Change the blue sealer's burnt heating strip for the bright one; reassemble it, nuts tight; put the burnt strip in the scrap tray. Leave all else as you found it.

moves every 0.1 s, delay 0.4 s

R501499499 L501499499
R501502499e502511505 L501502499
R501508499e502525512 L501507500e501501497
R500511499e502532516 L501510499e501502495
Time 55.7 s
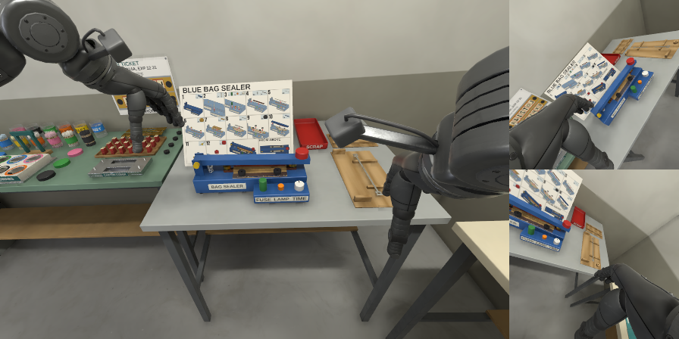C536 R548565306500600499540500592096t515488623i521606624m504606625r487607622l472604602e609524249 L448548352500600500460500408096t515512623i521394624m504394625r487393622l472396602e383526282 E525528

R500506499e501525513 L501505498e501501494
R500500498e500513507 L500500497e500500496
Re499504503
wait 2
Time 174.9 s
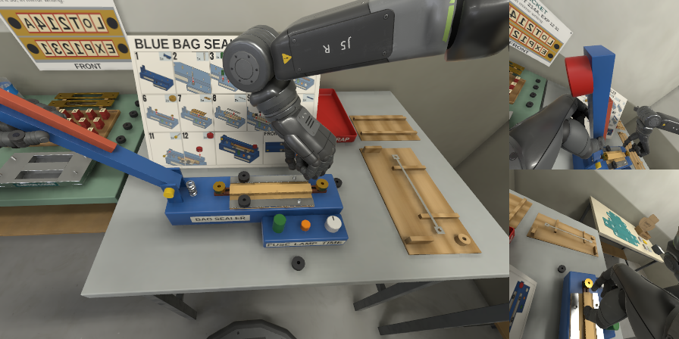C550 R525583320501600500585500447017t515524624i515570626m506543574r490540566l479539559e567509299 L428551311598517506506500400016t515475624i515434626m506455562r490457555l478459551e367551208 E496540

R477500489500557501500e519494493
R477500489500557501500e527494491
R478500488500557502500e533495489
R480499489501556502500
R482499490501556502500
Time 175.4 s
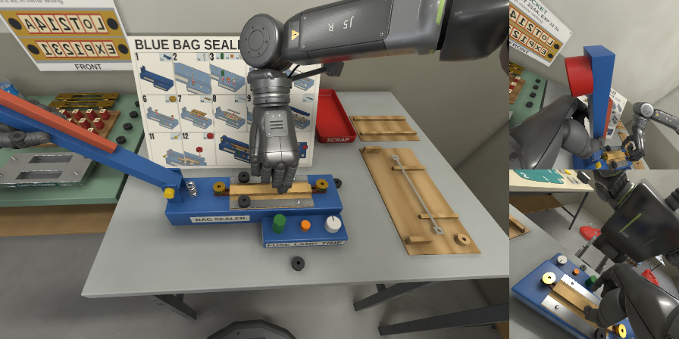C550 R511583313501600500491501400017t515524624i515570626m506543574r490540566l479539559e570510299 L428551311598517506506500400016t515475624i515434626m506455562r490457555l478459551e366551208 E496540

R484499491501556502500e517475475
R487501492500556501500e509472473
R490502493500556501500
R495504495501547502500
R499505498502527501500
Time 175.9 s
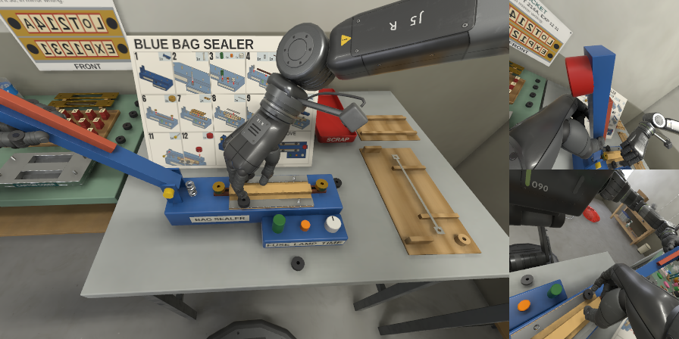C550 R500583309501600500411501455017t515524624i515570626m506543574r490540566l479539559e582502290 L428551311598517506506500400016t515475624i515434626m506455562r490457555l478459551e366551208 E496540

R501506499
hold
hold
hold
hold
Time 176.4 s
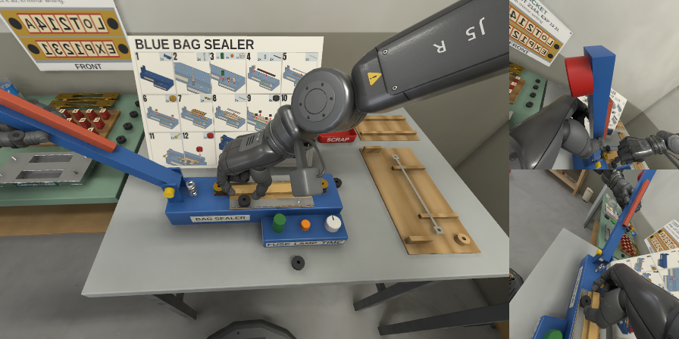C550 R497586307500600500402500518017t515524624i515570626m506543574r490540566l479539559e576489279 L428551311598517506506500400016t515475624i515434626m506455562r490457555l478459551e367551209 E496540

hold
hold
hold
R501507499500500501500
R501514499
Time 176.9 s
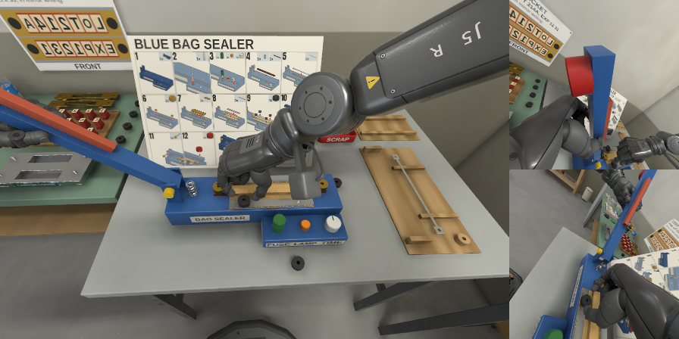C550 R497586307500600500402500518017t515524624i515570626m506543574r490540566l479539559e576489279 L428551311598517506506500400016t515475624i515434626m506455562r490457555l478459551e366551208 E496540

R501512499
R501504500500500500500
hold
hold
Rt501502500i500497500
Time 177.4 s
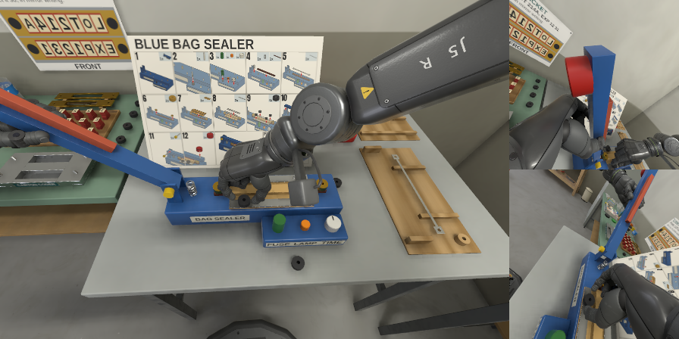C550 R497590307500600500402500518017t515524624i515570626m506543574r490540566l479539559e575491282 L428551311598517506506500400016t515475624i515434626m506455562r490457555l478459551e366551208 E496540

Rt501504500i500495500
Rt500504500
R501499499500496500500t500504500i500495500
R500499498500475500500t500503500i500495500
R501499499500453500500t500499500i500497500
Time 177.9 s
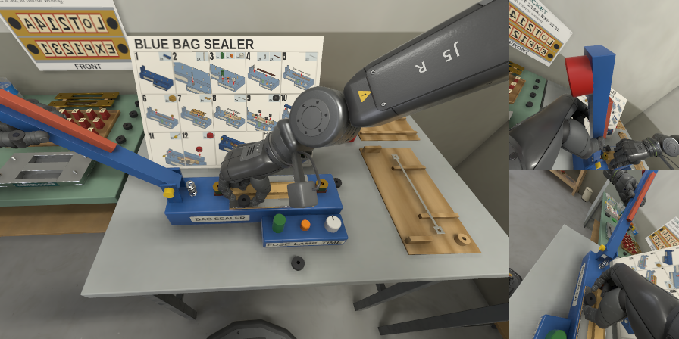C550 R497591307500600500402500518015t515526624i515568626m506543574r490540566l479539559e575491282 L428551311598517506506500400016t515475624i515434626m506455562r490457555l478459551e366551208 E496540

R502500501500441500500t500504499i500496498
R502500502500438500500t500508498i501493497m500500497r500500497l500500498
R501499500500437500500t500511497i501489496
R501499499500438500500r500500497l501500497
R501499499500437500500m500500497r500500497
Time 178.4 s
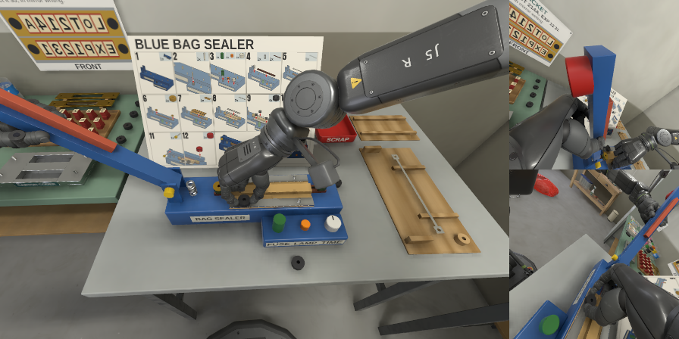C550 R497591307500600500407500464011t516528624i515563626m506543574r490540566l479539559e582506293 L428551311598517506506500400016t515475624i515434626m506455562r490457555l478459551e366551208 E496540

R501499499500437500500i502489497m500500497r500500497l501501498e448514513
R501499499500438500500m500500497r500500497l500500498
R501499499501437499500m500500497r500500497l500500498
R501500499501438499500
R501500499501438500500m500500497r500501497l500501498e466497496
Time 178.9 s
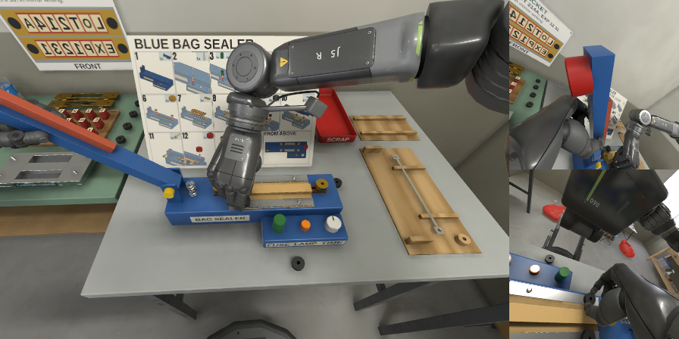C550 R497590307499600500481500402008t516530624i515563625m506544570r490540562l479539556e569520304 L428551311598517506506500400016t515475624i515434626m506455562r490457555l478459551e366551208 E496540

R501500499501437500500e477501498
R500499499501437500500m500500497l500501498
R500500499501436499500
R500499498502437500500i501490497m500501498r499501499l500501499e499481492
R500499498502438500500e501465484
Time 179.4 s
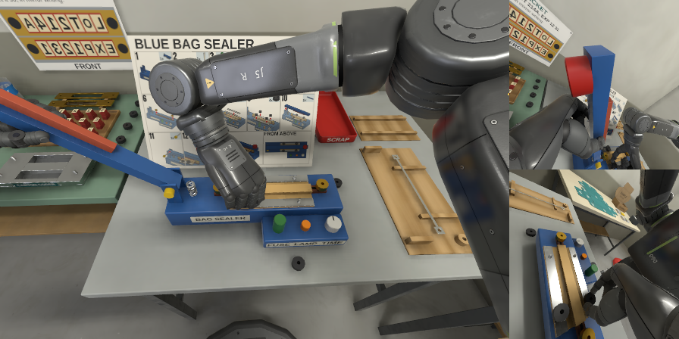C550 R498590307499600499586501449008t516530624i516563625m506544565r490541557l479541552e547522305 L428551311598517506506500400016t515475624i515434626m506455562r490457555l478459551e367551208 E496540

R500499498501437500500e511466485
R501500498500436500500i502488496r500502499
R501500499500436500500t499507498i502489497e540498502
R501499498500438501500
R501499498500438501500
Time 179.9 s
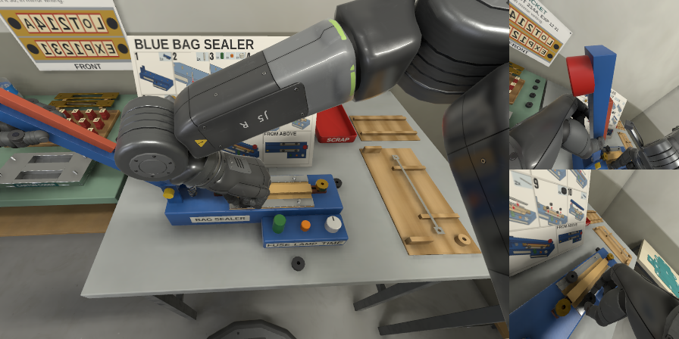C550 R497590307500600500589500546008t516531624i515563625m506545563r490541556l478542551e546516302 L428551311598517506506500400016t515475624i515434626m506455562r490457555l478459551e366551208 E496540

R501499497501437501500t499506499i501490497e560509495
R501500497501437500500t500507499i502489497
R501500497501443500500t500508498
R501500498500448501500
R501499498500460501500
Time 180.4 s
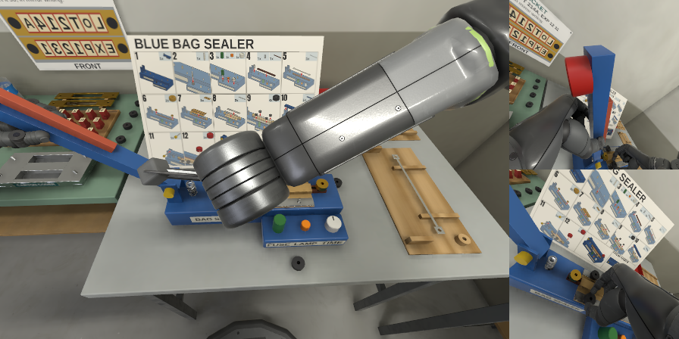C550 R497590307500600499485501599009t516530624i515563625m506545563r490543556l478542551e574514301 L428551311598517506506500400016t515475624i515434626m506455562r490457555l478459551e366551208 E496540

R501499499500479501500e515505495
hold
Rt501505499i501492498
Rt501502500i500496499m500500501r500500501
Rt500501500i500497499
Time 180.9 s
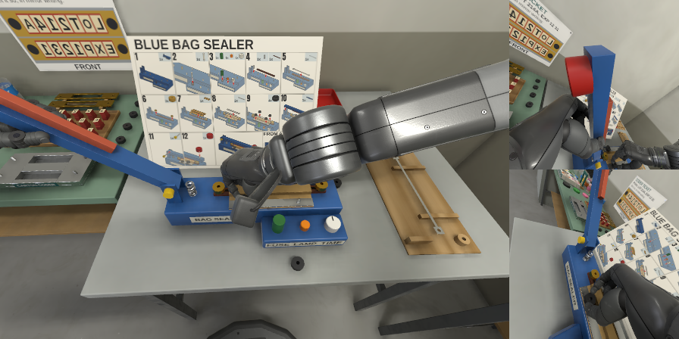C550 R497591307500600500420500560009t515530624i516563625m506545563r490543556l478542551e593521297 L428551311598517506506500400016t515475624i515434626m506455562r490457555l478459551e366551208 E496540

R501499498t500501500i500499500m500500499r500500499
R501498498500509500500t500500499i501500500m500500499r500500499
R501499498500527500500t500499500i500501500e482498508
R501499499500543500500t500498500i500501500
R501499500500553500500t500497500i500502499e450485512
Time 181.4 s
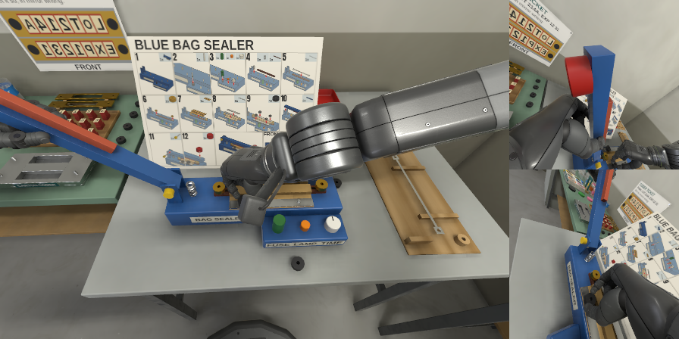C550 R497591307500600500420500560010t515529624i515564625m506545563r490543556l478542551e594521297 L428551311598517506506500400016t515475624i515434626m506455562r490457555l478459551e366551208 E496540

R501498500500560500500t500497500i500502499
R501499500500563500500e435484507
R501499499500563500500i500502500m500499503r500499502l500499501
R501499500499563499500t500499500m500498507r500498506l501497503
R501499499499562499500t500498501m500499509r500498506l501498505e453503501
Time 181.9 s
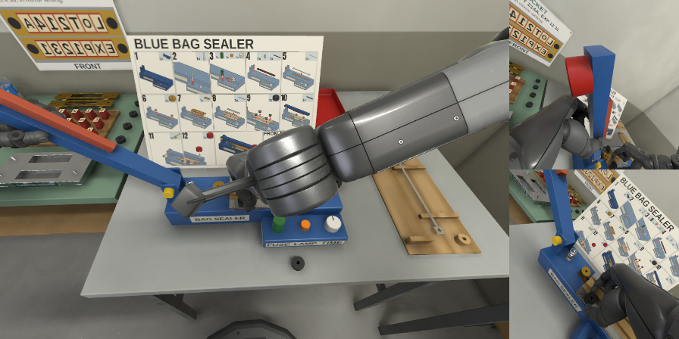C550 R497590307500600500472500596014t515527624i516567625m506545562r490543556l478542551e582518300 L428551311598517506506500400016t515475624i515434626m506455562r490457555l478459551e366551208 E496540

R501500499499563500500i499501501r500497504l500499503e460502498
R501499499500563500500m500501505r500500505l500500502e471509501
R501499499500563500500m500500502l500500502e483525509
R501500500500562500500m500500502r500501503
R502500500500561500500l500500502e501522509
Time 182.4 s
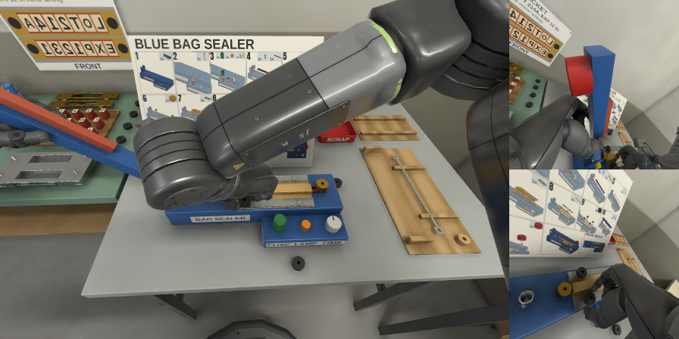C550 R497590307500600500581501558017t515524624i516570625m506543571r490540562l479539555e549515302 L428551311598517506506500400016t515475624i515434626m506455562r490457555l478459551e367551208 E496540

R502499499500562500500l500500502
R501499499499562500500m500501501
R501499499500562500500l501500502
R502499499500562500500
R502499499500562501500
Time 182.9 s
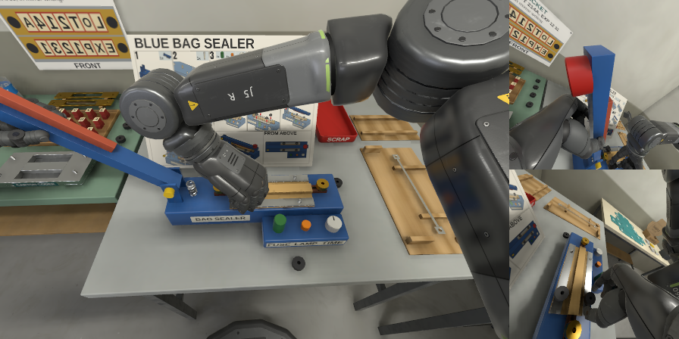C550 R497590307500600500587500451018t515524625i515570626m506543573r490540566l478539558e547525306 L428551311598517506506500400016t515475624i515434626m506455562r490457555l478459551e367551208 E496540

R502499499500562501500
R501499499500562501500
R501499499500562501500e549485486 Le500499500
R501499499500563501500
R502499498500562500500
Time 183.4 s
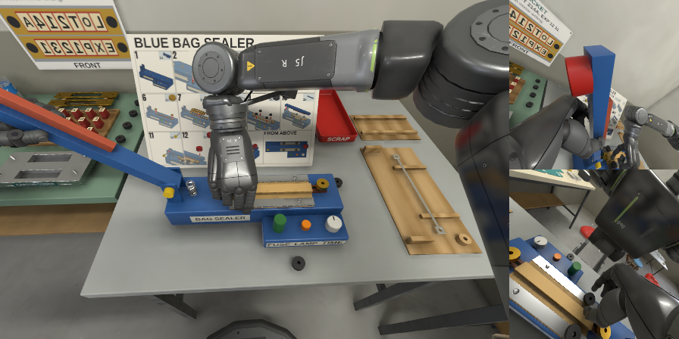C550 R497590307500600500494500400018t514524625i515570626m506544574r490540566l479539560e566526307 L428551311598517506506500400016t515475624i515434626m506455562r490457555l478459551e367550208 E496540

R501499498500562501500
R500498498501560501500e504443463
R500498497501557501500
R501498498501540501500
R502498499501518500500
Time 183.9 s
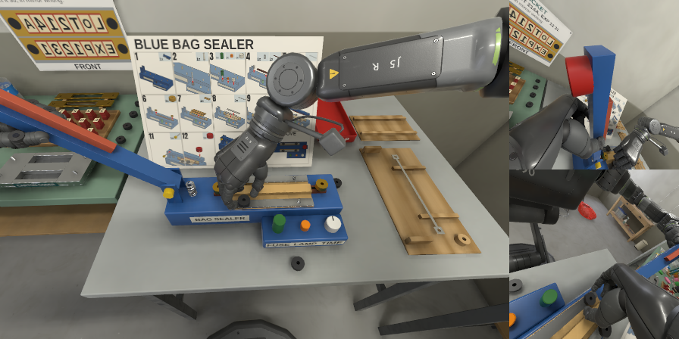C550 R497590307501600499408500462018t515524625i515570626m506544574r490540566l479539560e586514297 L428551311598517506506500400016t515475624i515434626m506455562r490457555l478459551e366551208 E496540

R502500500500504500500
hold
Rt500503500i500496500
Rt500506500i500493500
R501499498t500506500i500493500
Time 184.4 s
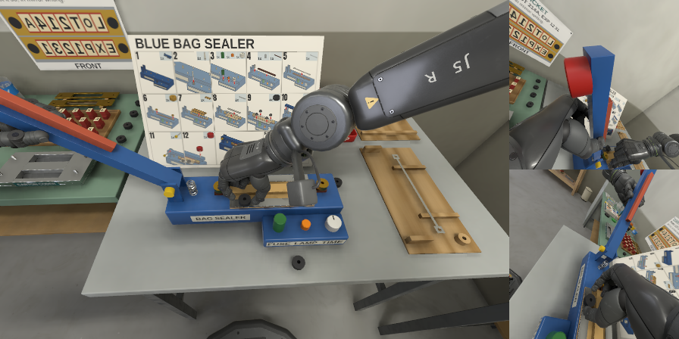C550 R497590307500600500402500519018t515524625i515570626m506544574r490540566l479539560e579493284 L428551311598517506506500400016t515475624i515434626m506455562r490457555l478459551e367551208 E496540

Rt500506500i500494500
R501500499500498500500t501503499i501496499
R500500498500480500500t501507498i501492497m500500498r500500499l500500498
R500500499500456500500t502511497i502488496m500500497r500500497e530557537
R503500502500442500500t502514496m500500497l501500497
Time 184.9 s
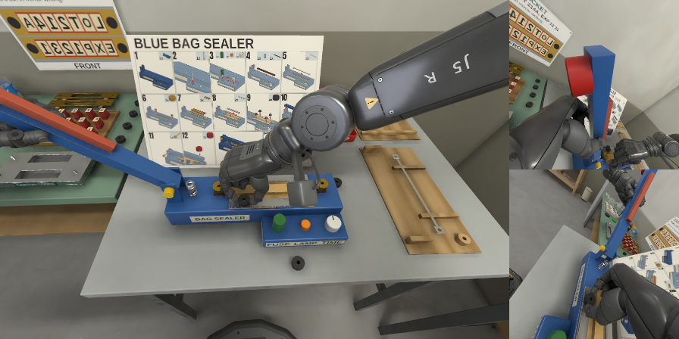C550 R497590307500600500402500518011t514528625i515565626m506544574r490540566l479539560e579493283 L428551311598517506506500400016t515475624i515434626m506455562r490457555l478459551e366551208 E496540

R502500501500438500500m500500497r500500497
R501500501501438500500t499512497i502489497m500500497r500500497l501500497
R500500500500437501500t498510497m500500497
R500500500500437500500m500500497r500500497l500500498
R500500500500438500500t497511497m500500497r500500497l500500498
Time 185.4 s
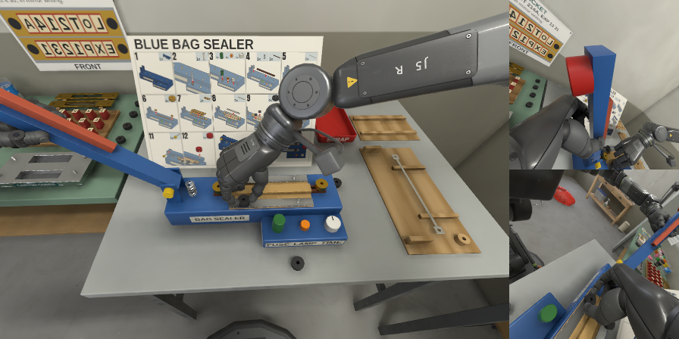C550 R497590307501600500415500447008t517530624i515563625m506544571r490540563l479539557e585517299 L428551311598517506506500400016t515475624i515434626m506455562r490457555l478459551e366551208 E496540

R500500499501438500500e448507508
R500500499501436500500m500500497r499501498l500501498
R499500499501436499500
R499500499501437499500e460492495
R499500498501438500500m500501498r500501499l500501499e468482491
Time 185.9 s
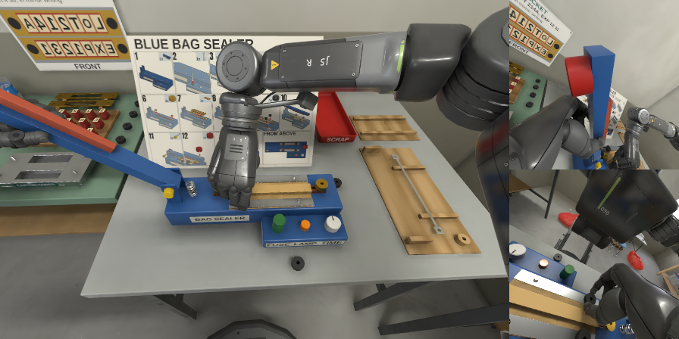C550 R497590307499600500510500400008t517530624i516563626m507544566r491540559l479539553e563528308 L428551311598517506506500400016t515475624i515434626m506455562r490457555l478459551e366551208 E496540

R500500498501437500500
R500500498501437500500
R499500498502437500500t497510497r500501499l500501499e496484493
R500500497502437500500e501472488
R500500497501437500500
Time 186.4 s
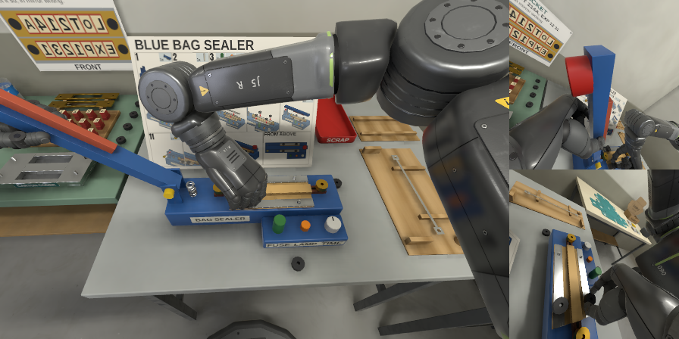C550 R498590307499600499594501466009t517530624i516563626m507545563r490541557l478541552e547523305 L428551311598517506506500400016t515475624i515434626m506455562r490457555l478459551e367551208 E496540

R500500497500436500500e524482494
R501501497500437500500
R501500497501437500500e544503502
R501500497501436500500
R502501497501436501500
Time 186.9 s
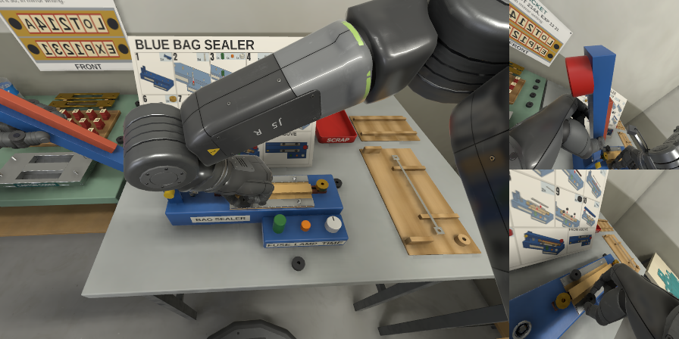C550 R497590308499600499572501570009t516531624i516563626m507545563r490542556l478542551e552514302 L428551311598517506506500400016t515475624i515434626m506455562r490457555l478459551e367551208 E496540

R502501497501437501500e564512491
R502500497501441500500
R502500498501447500500
R502500498500457501500
R502500499500474501500
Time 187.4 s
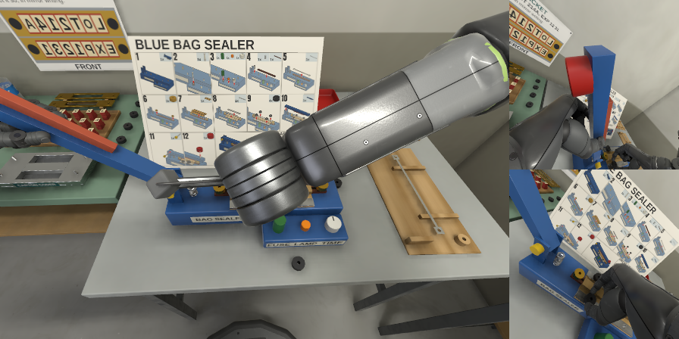C550 R497590308500600499469500595009t515530624i516563626m507545563r490542556l478542551e580518301 L428551311598517506506500400016t515475624i515434626m506455562r490457555l478459551e366551208 E496540

R501500499500490501500
Ri501487496r500501500
hold
Rt499506499i501492498
Rt500501500i501498500r500499500
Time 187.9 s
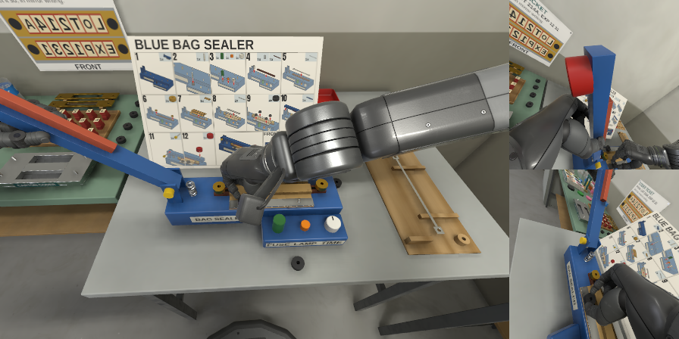C550 R497590308500600500420500560008t515531624i516563626m507545563r490542556l478542551e594524298 L428551311598517506506500400016t515475624i515434626m506455562r490457555l478459551e366551208 E496540

R502500499500506500500t500499500i500501500
R502500498500524500500t500499500i500502500e484498507
R501500498499541500500t500498500i500502500
R500499498499552500500t500497500i500501500
R500498499500558500500t500495500i500504499m500499503r500499502l500499501e439480511
R500499499500562500500i500504499m500499506r500499506l501497503
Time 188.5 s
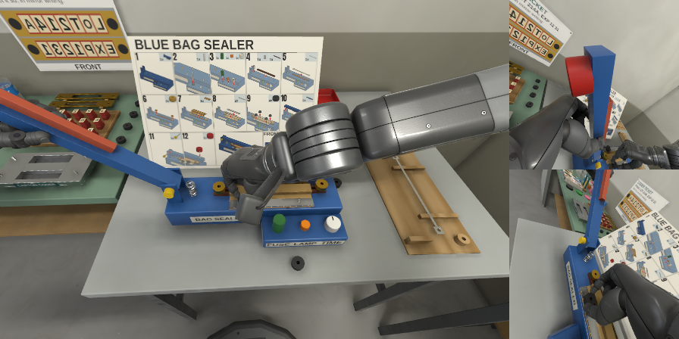C550 R497590308500600500424500565011t516529624i516565626m507545563r490542556l478542551e594523298 L428551311598517506506500400016t515475624i515434626m506455562r490457555l478459551e366551208 E496540

R501499499500562499500t500498500l500499504
R501499499500563499500i500501500m500500506l500499503e442496503
R501499499500563499500m500500505r500500502l500501504e448493497
R501500499499563499500m500499505r500500502l501499504e453488491
R501499499499563500500l501499504e468501497
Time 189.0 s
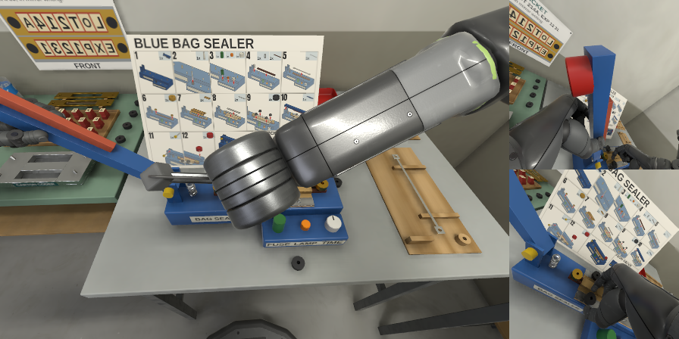C550 R497590307499600499523501597018t515524624i516570625m507544568r490541561l478540554e565517303 L428551311598517506506500400016t515475624i515434626m506455562r490457555l478459551e367551208 E496540

R501498500500562500500r500500502e483522508
R502500500500562500500r500500502e493532513
R502500500500562500500e498519508
R502500499500562500500
R501498499500561500500e514504503
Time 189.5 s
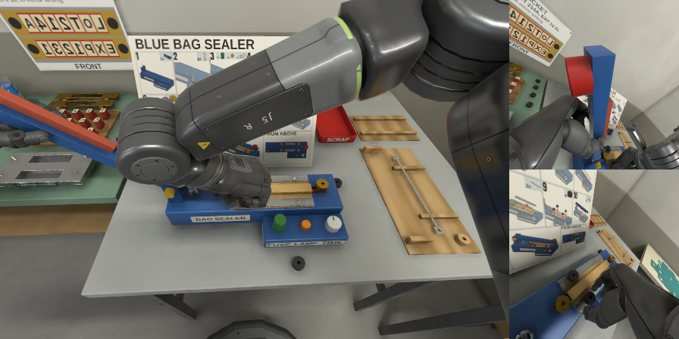C550 R497590307499600500598501521018t515524624i516570625m507543574r490541564l479539559e546518303 L428551311598517506506500400016t515475624i515434626m506455562r490457555l478459551e367551209 E496540

R501498499500561500500r500499501
R501499499500562501500
R502500499499562501500
R502499499499563501500
R502499498500562500500
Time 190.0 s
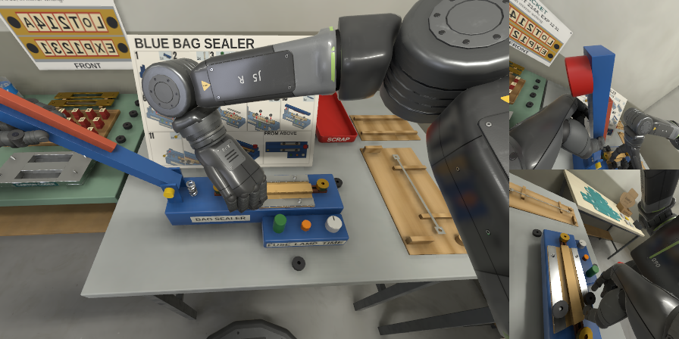C550 R497590307500600500570500429018t515524624i516570625m507543574r490541565l479539559e548524306 L428551311598517506506500400016t515475624i515434626m506455562r490457555l478459551e367551208 E496540

R501499498500562500500
R501499498500562501500
R501499499501563501500
R501498498501562501500
R500498497500562501500e508445463
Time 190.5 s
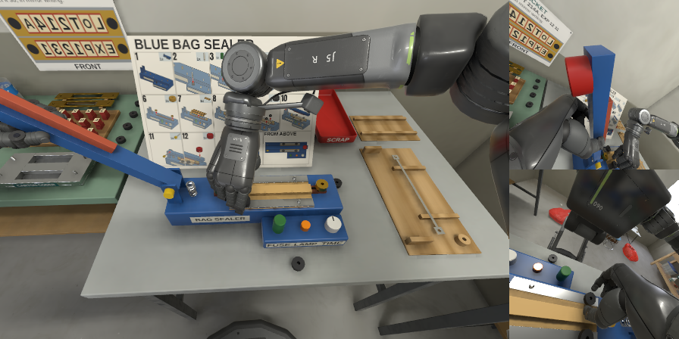C550 R497590307501600500456500410018t515524624i516570625m507543574r491540566l479539559e574522304 L428551311598517506506500400016t515475624i515434626m506455562r490457555l478459551e366551208 E496540

R499498496500561501500
R501498498501544501500
R502499499501520501500
R503500500
R503500500500500500500
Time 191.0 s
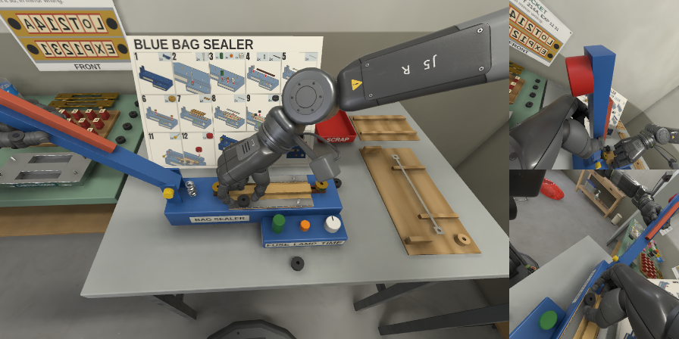C550 R497590307500600499401500490018t515524624i516570625m507543574r491540566l479539559e585507293 L428551311598517506506500400016t515475624i515434626m506455562r490457555l478459551e366551208 E496540

Rt500501500
Rt500505500i500494500
R500500498i500490500
R501500499t500504500i500495500
Rt500499500i500495500
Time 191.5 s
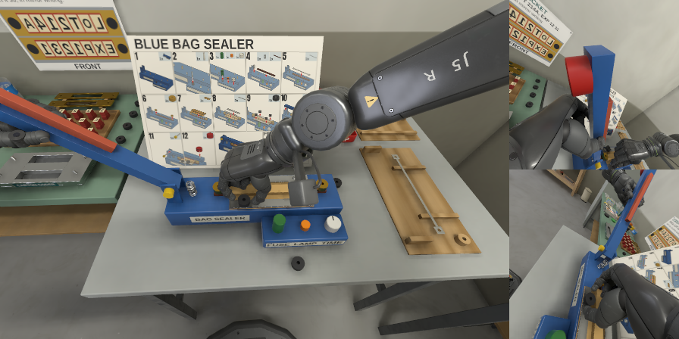C550 R497590307499600499402499519018t515524624i516570625m507543574r491540566l479539559e578493283 L428551311598517506506500400016t515475624i515434626m506455562r490457555l478459551e366551208 E496540

R501500499500482500500t500503499i500497499
R500500499500458499500t500508498i501492497m500500498r500500498l500501498e530552535
R503500502501443500500t501512497i502490496m500500497r500500497l501500497
R502499502501438501500m500500497l501500497
R501499501500437500500t498510497m500500497r500500497l501500498
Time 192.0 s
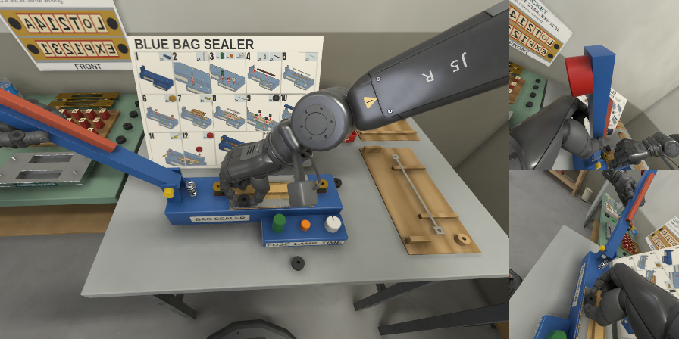C550 R497590307500600500401500516011t515527624i515564626m507543574r491540566l479539559e578493283 L428551311598517506506500400016t515475624i515434626m506455562r490457555l478459551e366551208 E496540

R500499500500437500500t497508498i501489497m500500497r500500497l500500498e460529526
R500499500500437500500m500500497l500500498
R500499500500437500500m500500497r500500497l500500498
R499499500500436500500
R499499499501437500500m500500497r499500497l500501498e451505504
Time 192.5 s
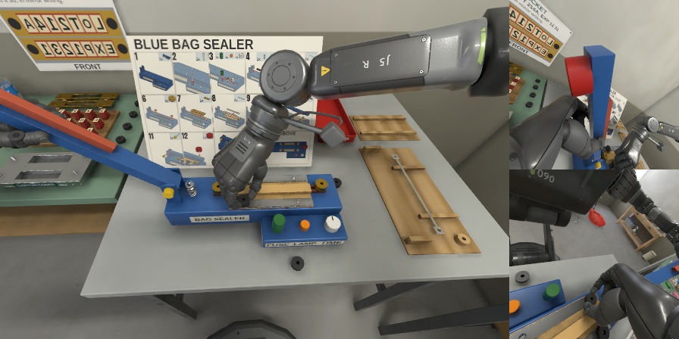C550 R497590307500600500435500424008t518530624i516563625m507543570r491540562l479539556e582519301 L428551311598517506506500400016t515475624i515434626m506455562r490457555l478459551e366551208 E496540

R499499499501437500500
R499499498501437500500e461494496
R499499498501437499500m500501498r500501499l500501499e468489493
R499499498501436499500
R499499498501436500500
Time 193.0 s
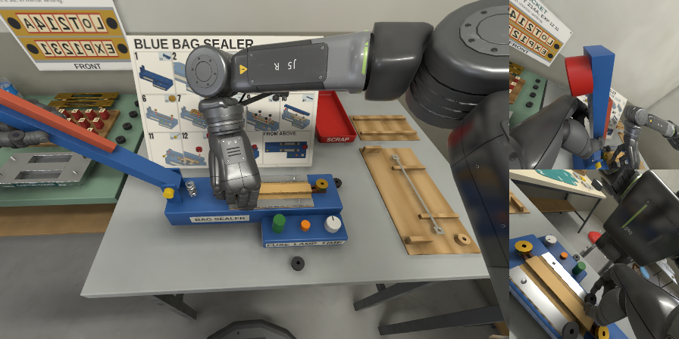C550 R498590307499600500540500408008t517530624i516563625m507543566r490540559l479540553e558527307 L428551311598517506506500400016t515475624i515434626m506455562r490457555l478459551e366551208 E496540

R499499497501437500500t497509498m500501499r500501499l500501499e495482492
R499499497501437500500e498467485
R500499497501437499500e509467486
R501499497500437499500t496508498r500502499
R501499497500437500500
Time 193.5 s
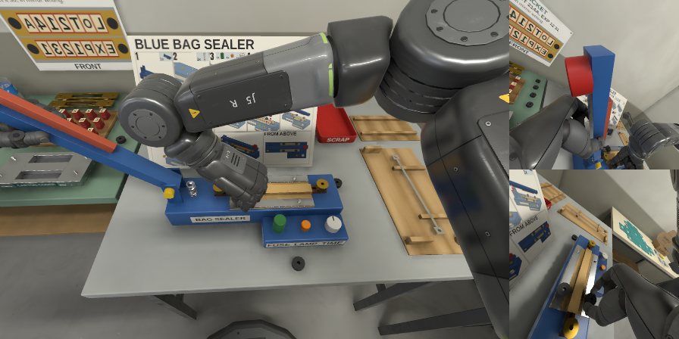C550 R498590308499600500600501497009t517530624i516563625m507544563r490540557l478541552e546523305 L428551311598517506506500400016t515475624i515434626m506455562r490457555l478459551e367551208 E496540

R501500497500436500500
R502499497501437500500
R502499497501437500500
R502500497500437500500
R502500497500440501500
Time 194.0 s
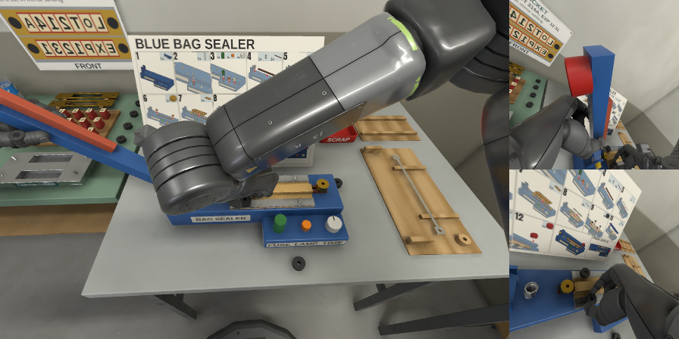C550 R497590308500600499547501588009t516530624i515563625m507545563r490543556l478542551e555512301 L428551311598517506506500400016t515475624i515434626m506455562r490457555l478459551e367551208 E496540

R502499498501446501500
R502499498501454501500e537512489
R502499499501472501500
hold
hold
